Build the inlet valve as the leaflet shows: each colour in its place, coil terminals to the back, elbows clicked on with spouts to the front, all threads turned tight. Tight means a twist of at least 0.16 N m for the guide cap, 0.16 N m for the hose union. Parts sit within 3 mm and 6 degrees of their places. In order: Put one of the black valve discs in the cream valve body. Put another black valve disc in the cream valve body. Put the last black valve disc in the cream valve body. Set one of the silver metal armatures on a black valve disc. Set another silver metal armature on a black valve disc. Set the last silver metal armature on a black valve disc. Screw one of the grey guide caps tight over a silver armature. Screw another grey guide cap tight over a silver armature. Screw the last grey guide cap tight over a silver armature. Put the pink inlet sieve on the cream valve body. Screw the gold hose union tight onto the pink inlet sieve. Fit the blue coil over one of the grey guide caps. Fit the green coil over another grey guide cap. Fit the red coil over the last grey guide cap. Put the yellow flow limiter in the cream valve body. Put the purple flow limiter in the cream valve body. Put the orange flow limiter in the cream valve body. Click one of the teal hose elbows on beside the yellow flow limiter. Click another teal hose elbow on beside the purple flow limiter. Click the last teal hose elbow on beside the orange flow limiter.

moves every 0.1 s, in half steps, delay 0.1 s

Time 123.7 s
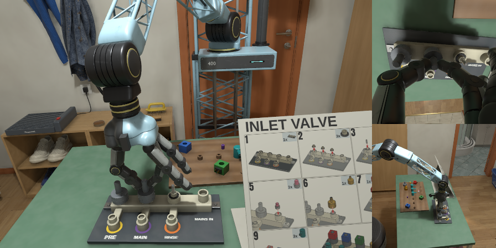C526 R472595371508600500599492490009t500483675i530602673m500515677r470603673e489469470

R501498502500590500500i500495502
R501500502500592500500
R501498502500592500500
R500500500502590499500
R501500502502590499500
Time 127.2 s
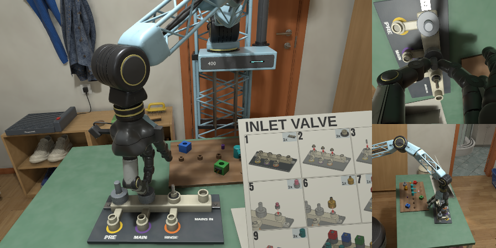C526 R472595371502600507524493597011t500482675i530595676m500517678r470604673e540482448

Rt500499500m500500499
Rt500497500i500505498m500502500r500503498
Rt500496500m500503500
Ri500504498r500502499
Ri500511493r500510494
R500498500500496500500i500515491r500513491
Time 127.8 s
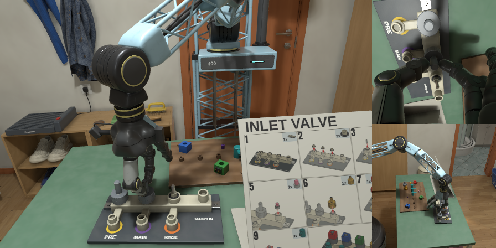C526 R472596371502600507523493597018t500478675i530601674m500520678r470606672e540482448

R500498500500472500500i500516489m500501500r500513490
R500498500500444500500i500514490r500509492
R501498502500424500500t500499500i500506495r500508493
R501498502500414500500i500509492r500508493
R501500502497410500500i500505496r500509492
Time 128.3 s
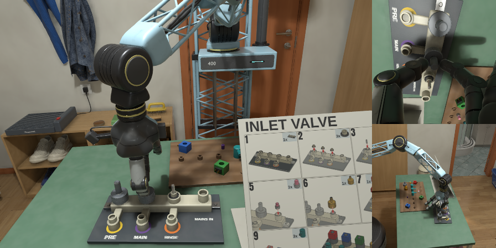C526 R472595371499600508487492599020t500477675i530618663m500521678r470617663e539480449

R500500500497408500500i500505496r500505496
R501498502500408500500i500504496r500504496
R503498500500410500500i500502498r500502498
R500498500498410501500i500502498
R500500503498410501500i500504497
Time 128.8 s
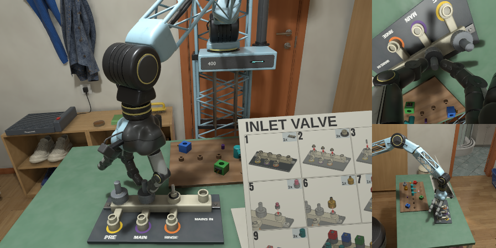C526 R473595371495600504416493554021t500477676i530622659m500521678r470624657e535472452

R501498502500410500500
R501500502500410500500i500502498
R500498500499410498500
R500498503499410498500
R497498502498408501500
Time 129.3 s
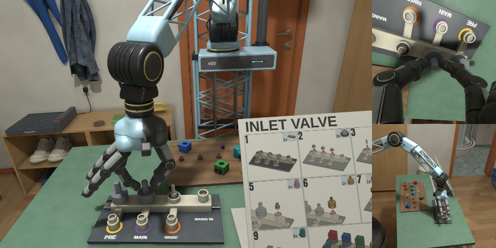C526 R473595371494600499404494472021t500477676i530625656m500521678r470625657e527465457

R498500501498408501500
R500500500499410498500
R498498501499410498500
R498498501500410500500
R498500501500410500500
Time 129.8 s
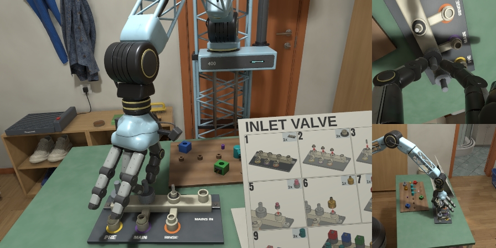C526 R472595371497600494460493409021t500477676i530625657m500521678r470625657e515461463

R500500500500410500500
R498500501499410498500
R498500501499410498500
R497500500500410500500
R499500498500410500500
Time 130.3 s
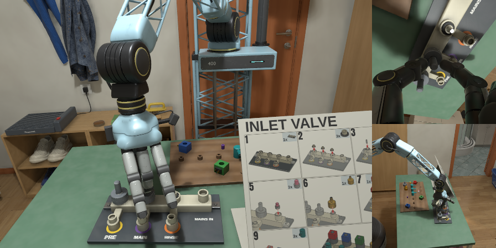C526 R473595371503600494543493410021t500477676i530625657m500521678r470625657e501462467

R499500498500410500500
R498500501500408500500
R500500500500408500500
R502500499499410498500
R499500498499408498500
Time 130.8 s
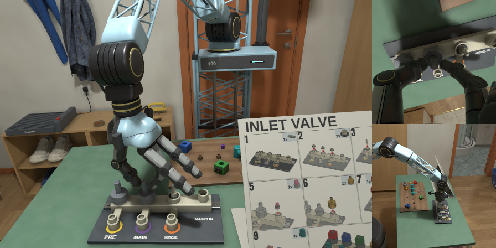C526 R472595371507600498597493475021t500477676i530625657m500521678r470625657e491467470

R499500498500406500500
R502500499500408500500
R502502499500410500500
R500500500500416500500
R500500500500426500500
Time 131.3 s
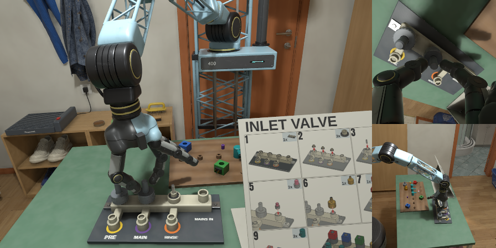C526 R472595371506600504581492558021t500477676i530625657m500521678r470625657e484474470

R502500499500454500500
R500500500500482500500
hold
hold
hold
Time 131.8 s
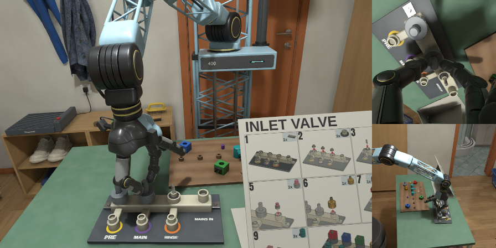C526 R472595371504600506554492584021t500477676i530625657m500521678r470625657e482476470

Rt500504500m500496500
hold
Rt500504500m500496500
Rt500504500m500496500
Rt500504500m500496500
Rt500501500m500499500
Rt500505498i500496503m500490496r500496503
Rt500511495i500493506m500482492r500493506
Rt500514494i500493506m500478490r500493506
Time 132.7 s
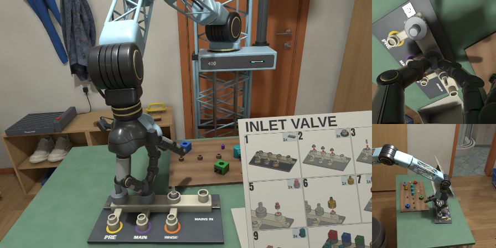C526 R472595371504600506555492583012t500481676i530624657m500516678r470624657e482476470

R500498500500502500500i500492506r500492506
R500498500500524500500t500514494i500492506m500478490r500492506
R500498500500554500500i500492506r500492506
R500498500500574500500i500492505r500492505
R500498500500586500500i500492505r500492505
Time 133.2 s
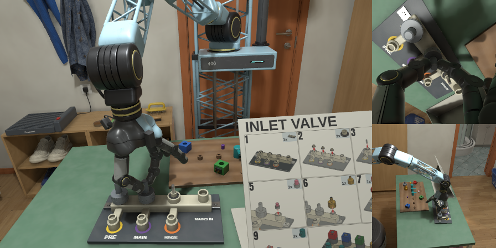C526 R472595371506600505570492571009t500483675i530612667m500515677r470612667e483475470

R500498500500590500500i500492505r500492505
R501498502500592500500i500492505r500492505
R501498502500592500500i500493504r500492504
R501500502500590500500
R501500502502590499500
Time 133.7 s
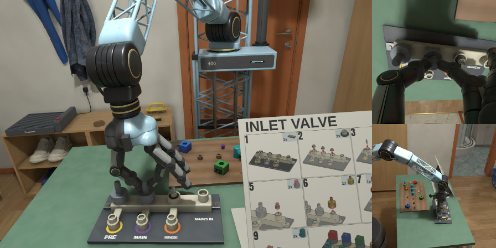C526 R472595371508600500600492495009t500483675i530600674m500515677r470600674e488469470

R500500500502592499500i500498501r500497501
R501500502501592502500
R501498502501590502500
R503500500500590500500
R501500502500590500500
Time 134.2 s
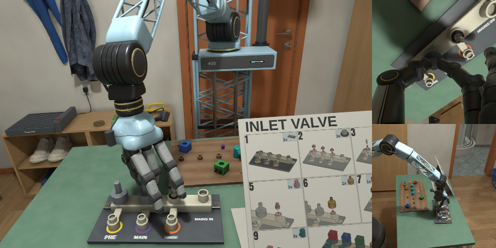C526 R473596371505600495561493421009t500483675i530598676m500515677r470595676e498463468

R503500500500590500500
R503500500502592499500
R503500500502592499500
R503500500503590500500
R503500500501590502500
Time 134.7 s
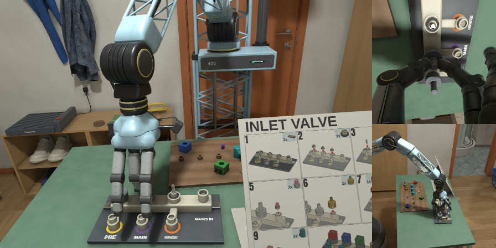C526 R473596371500600493479493402009t500483675i530597676m500515677r470595676e510461464

R503500500501592502500
R503500500500592500500
R502502499500590500500
R503500500503590500500
R503502500503590500500
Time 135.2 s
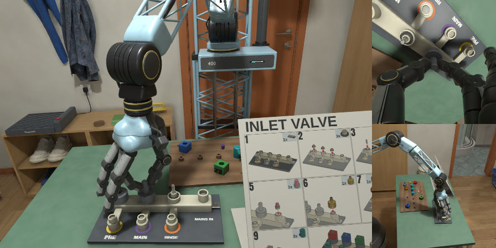C526 R472596371494600496412493452009t500483675i530597676m500515677r470595676e524463459

R502502499500592500500
R502500499500592500500
R502502499502590499500e536534477
R502502499502590499500
R502502499503590500500
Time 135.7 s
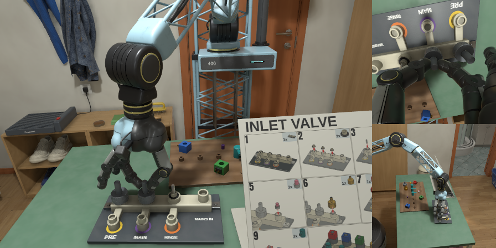C526 R472596371494600502407494536009t500483675i530597676m500515677r470595676e534470453

R502502499503592500500
R502502499500592500500
R502502499500590500500
R502502499500590500500
R502502499502586499500
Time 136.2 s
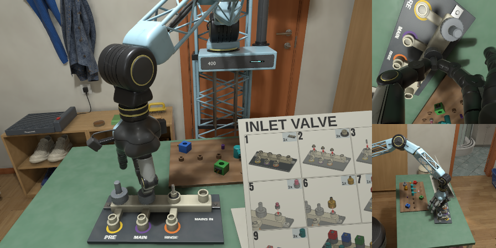C526 R472596371498600507467493594009t500483675i530597676m500515677r470595676e539478449

R502502499502578499500
R502502499500554500500
R503502500500522500500
hold
R502502499
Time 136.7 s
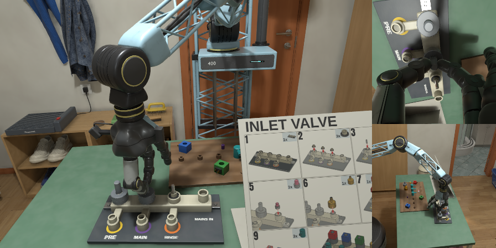C526 R472596371502600507523493597009t500483675i530597676m500515677r470595676e540482448

Rt500512495i500499500m500479491
Rt500506498m500490496
R503500500t500499500i500501500m500499500
Ri500501500m500501500
Rt500499500
R500502500500480500500
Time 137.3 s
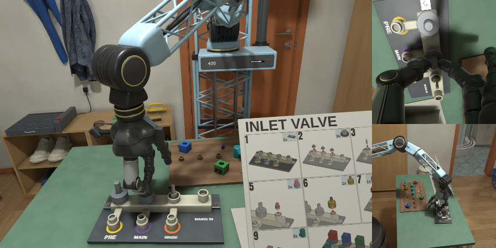C526 R472596371502600507523492597012t500481675i530598676m500517678r470595676e540481448

R498502501500452500500t500499500m500501500
R498500501499428498500t500494500i500503498m500506500r500504498
R498500501497416500500t500490500i500514492m500511500r500515492
R498500501498410501500t500487500i500516490m500513500r500520488
R501498502500408500500t500487500i500516490m500512500r500519488
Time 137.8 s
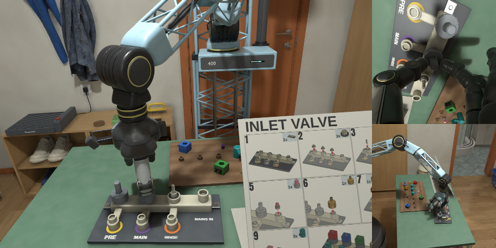C526 R472596371498600507467493594026t500475675i530606671m500524678r470604672e538478449

R501498502500410500500t500490500i500512491m500509500r500515489e493478511
R501500502498410501500i500511491m500505500r500510493
R503500500498410501500r500507495
R500498503500410500500i500505496
R498498501500408500500r500501499
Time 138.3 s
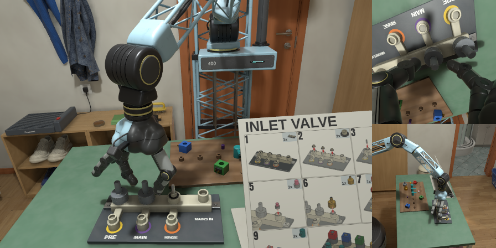C526 R472596371494600503407493536048t500463675i530623659m500535678r470624658e535472452

R498498501500408500500i500501499r500501499
R501500502497410500500r500502498
R498500501497410500500
R498498501500410500500
R500498500500410500500
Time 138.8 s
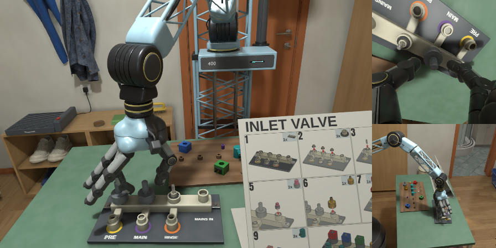C526 R472596371494600497413493452049t500463675i530624657m500535678r470623659e526464458

R500500503500410500500r500503497
R498500501499410498500
R497498500499410498500
R498500501500410500500
R498500501500410500500
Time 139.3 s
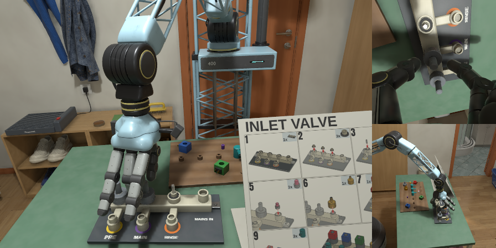C526 R472596371499600493479493402049t500463675i530624657m500535678r470622659e513461463

R498500501499410498500
R497500500499410498500
R497500500500410500500
R500498500500418500500
R500500500500430500500
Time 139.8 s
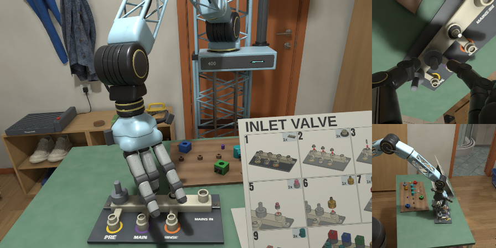C526 R472596371504600495560493420049t500463675i530624657m500535678r470622659e499463467

R500514500501460502500
R502530499504486505500
R502534499
R500526500501502502500
R498516501
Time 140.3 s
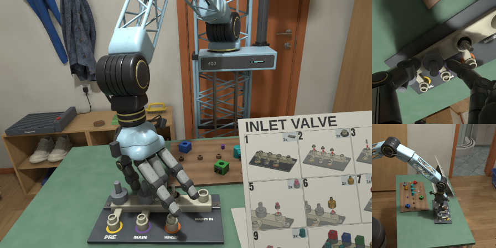C526 R472601371503600498579496438049t500463675i530624657m500535678r470622659e496468466

hold
hold
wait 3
Rt500503500m500497500r500502498
Rt500504500m500495500
hold
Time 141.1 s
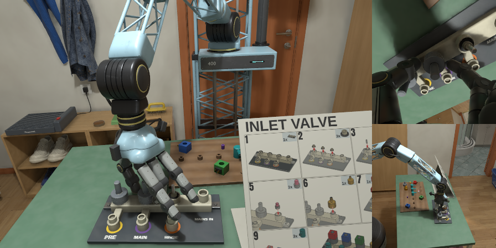C526 R472603371503600498578496438048t500463675i530624657m500534678r470622659e496469466

Rt500504500m500495500r500503497
Rt500504500m500495500
Rt500504500m500495500
Rt500504500m500501500
Rt500502500m500496499
Rt500507498i500495504m500486496r500501499
Rt500513496i500493506m500476492r500497503
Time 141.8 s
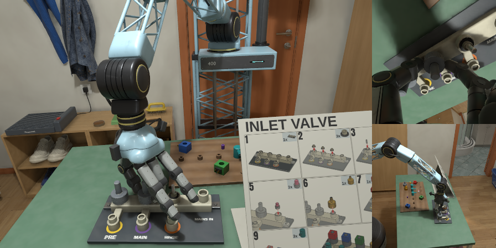C526 R472603371503600498578496438036t500470676i530624657m500529678r470621660e496469466

R501500502500512500500t500515495i500492506m500474490r500493505
R501500502500534500500t500516495i500492506r500492506
R501500502500558500500i500492506m500475491r500492506
R501500502502576499500i500492505r500492505
R501500502502584499500i500492505r500493504
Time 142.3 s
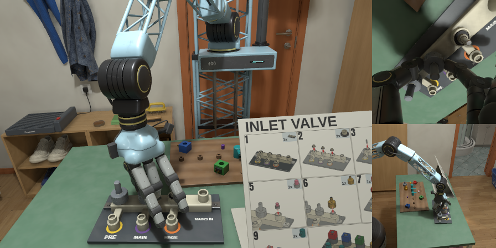C526 R472603371502600497555496417032t500471675i530612666m500526678r470611668e499468465

R501500502500586500500i500492505r500496502
R501500502501586502500i500492505r500494503
R503500500503586500500i500492505r500493504
R503500500500580500500i500492504
R503500500500568500500r500495503
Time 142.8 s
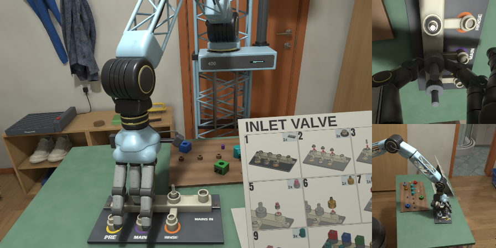C526 R472603371500600497478497402032t500471675i530600674m500526678r470601674e509467461

R500500500500552500500
R500500500500538500500i500497501
R500500500500532500500
R500502500500536500500
R500502500500536500500
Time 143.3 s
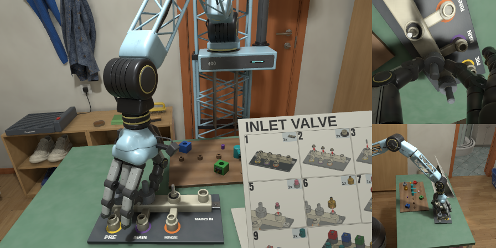C526 R473603371499600497441497420032t500471675i530595676m500526678r470597676e515467459

R498502501501534502500
R500502500503524500500
hold
R498502501500506500500
hold
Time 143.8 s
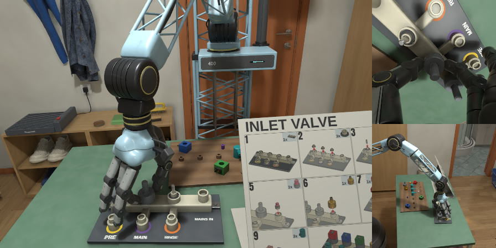C526 R473603371498600498426497432034t500470675i530594676m500527678r470597676e519468457

hold
Rt500508498m500486496
Rt500499500m500499500
Rm500501500
hold
Rt500499500
Rm500500499
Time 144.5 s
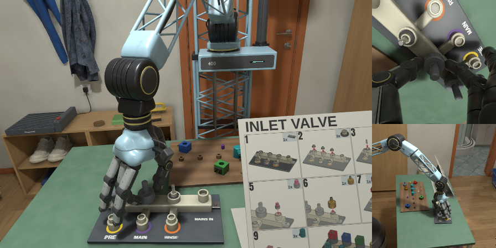C526 R473603371498600498426497433038t500468676i530594676m500530678r470597676e519468457

Rt500495500i500502499m500504500r500502499
Rt500493500i500515492m500507500r500514492
Ri500520489m500506500r500520487
Rt500498500i500517490m500503500r500519487
R501486502i500514490r500512491
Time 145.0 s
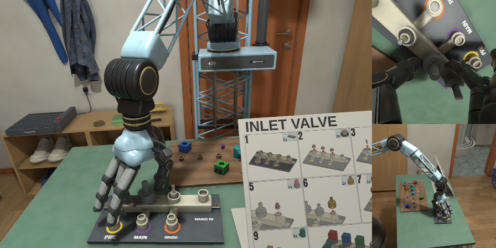C526 R472603371498600498425497434051t500462676i530610668m500536678r470612667e519468457

R501460502i500512491m500499500r500509493
R509434505500496500500r500506495
R522418516500486500500i500505496r500504496
R541416527500476500500
R557424537500470500500i500501499r500503497e533422545
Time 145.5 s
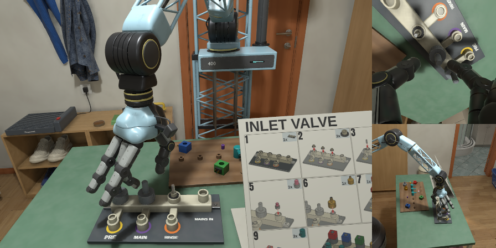C526 R476588373498600497430496429050t500462676i530624658m500535678r470621660e521459462

R570440544500466500500r500503497e538424549
R580454552500466500500r500503497
R584466556500468500500r500503497
R588478558502470499500r500503497
R589486560503472500500r500503497
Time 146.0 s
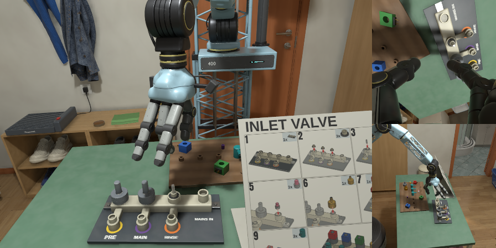C526 R496575387498600495455495411050t500462676i530625657m500535678r470619662e530438476

R589492560503474500500
R591498559502476499500r500507494
R588502558500476500500
R588506558500474500500r500508493
R589508560502476499500r500503497
